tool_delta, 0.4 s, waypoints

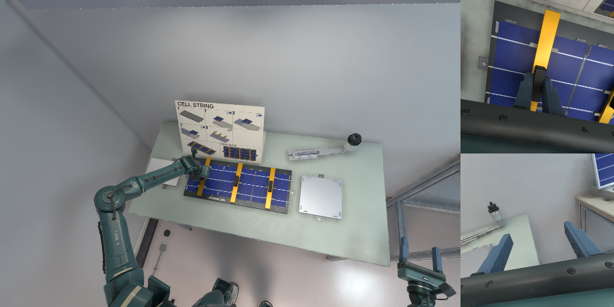R 509 911 71, 35 13 93, 93 4 -36, 82. L -276 1010 412, 4 98 20, 98 0 -20, 15. Base. Camera 1070, -13 88 45, 99 14 0

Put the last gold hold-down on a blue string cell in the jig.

R500500500 L498500508500500500485
